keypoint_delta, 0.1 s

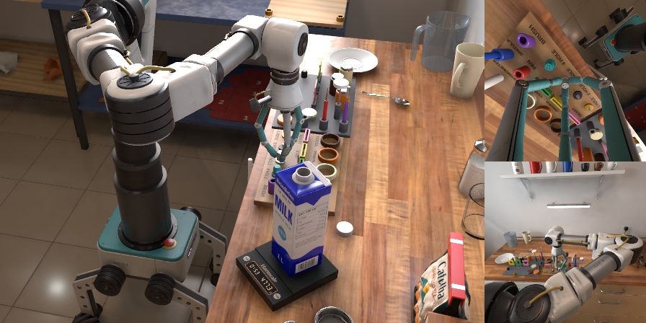R 88 822 1031, 0 100 0, -15 0 99, 13, tips 0 -13 199, 11 6 199, -11 6 199. Base. Camera 1770, 0 63 77, 100 0 0

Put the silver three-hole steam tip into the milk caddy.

R500500500484500516515500486t500510497i486492495m514492494
